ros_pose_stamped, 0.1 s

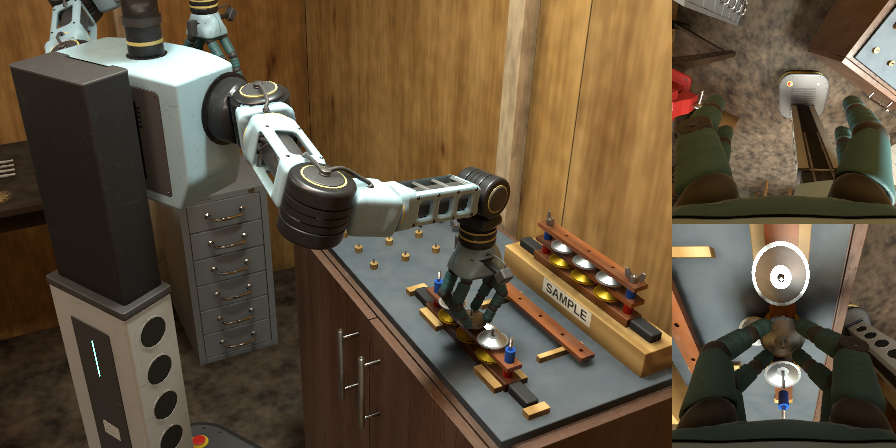R 187 -568 89, -3 -1 -100, -87 50 2, 22, tips 19 -20 131, 19 19 131, -19 17 131, -19 -20 130. L 362 172 332, 0 0 -100, 0 -100 0, 112, tips 19 66 131, 19 -66 131, -19 -66 131, -19 66 131. Base. Camera -776 -1010 831, 70 53 -48, 59 -81 -2
right_pose: {position: {x: 0.1870, y: -0.5680, z: 0.0893}, orientation: {x: 0.500, y: -0.866, z: -0.003, w: 0.015}}
right_gripper: {position: 0.0221}
right_thumb: {thumb_x: 0.0193, thumb_y: -0.0197, thumb_z: 0.1309}
right_index: {index_x: 0.0186, index_y: 0.0186, index_z: 0.1311}
right_middle: {middle_x: -0.0186, middle_y: 0.0168, middle_z: 0.1315}
right_ring: {ring_x: -0.0186, ring_y: -0.0198, ring_z: 0.1302}
left_pose: {position: {x: 0.3620, y: 0.1718, z: 0.3323}, orientation: {x: -1.000, y: 0.000, z: 0.001, w: 0.001}}
left_gripper: {position: 0.1117}
left_thumb: {thumb_x: 0.0186, thumb_y: 0.0661, thumb_z: 0.1310}
left_index: {index_x: 0.0186, index_y: -0.0661, index_z: 0.1310}
left_middle: {middle_x: -0.0186, middle_y: -0.0661, middle_z: 0.1310}
left_ring: {ring_x: -0.0186, ring_y: 0.0661, ring_z: 0.1310}
base: {forward: 0.0000, left: 0.0000, turn_left: 0.000}

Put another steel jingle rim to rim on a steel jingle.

right_pose: {position: {x: 0.1870, y: -0.5680, z: 0.0894}, orientation: {x: 0.499, y: -0.866, z: -0.003, w: 0.015}}
right_gripper: {position: 0.0486}
right_thumb: {thumb_x: 0.0183, thumb_y: -0.0357, thumb_z: 0.1309}
right_index: {index_x: 0.0186, index_y: 0.0356, index_z: 0.1311}
right_middle: {middle_x: -0.0186, middle_y: 0.0358, middle_z: 0.1315}
right_ring: {ring_x: -0.0186, ring_y: -0.0358, ring_z: 0.1312}
left_pose: {position: {x: 0.3621, y: 0.1717, z: 0.3323}, orientation: {x: -1.000, y: 0.000, z: 0.001, w: 0.001}}
base: {forward: -0.0002, left: 0.0001, turn_left: 0.000}
